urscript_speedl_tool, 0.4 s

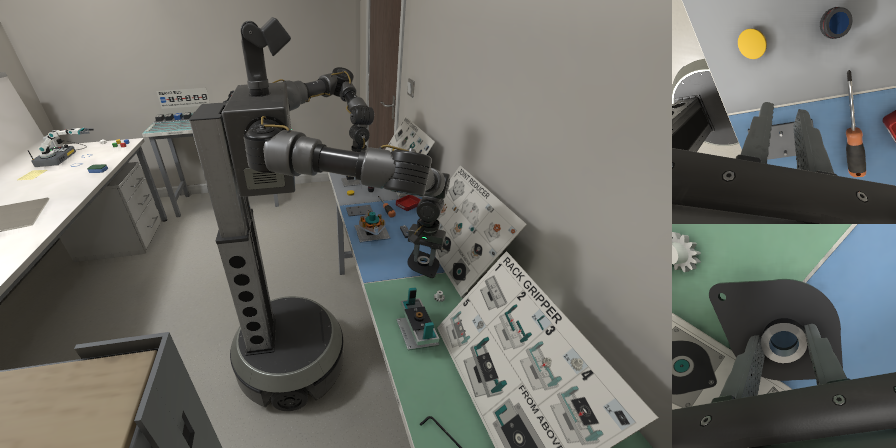R 272 756 913, 0 100 -1, -88 1 47, 41. L 82 702 1460, 0 100 0, 97 0 -26, 22. Base. Camera 818, -2 55 84, 100 4 0

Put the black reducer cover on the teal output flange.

speedl(in_tool([-0.098, 0.159, -0.141, -0.01, -0.01, 0.04]), a=5) # right
rq_move(183) # right
speedl(in_tool([0.000, 0.000, 0.000, 0.00, 0.00, 0.00]), a=5) # left
rq_move(205) # left
set_base([0.000, 0.000, 0.000])
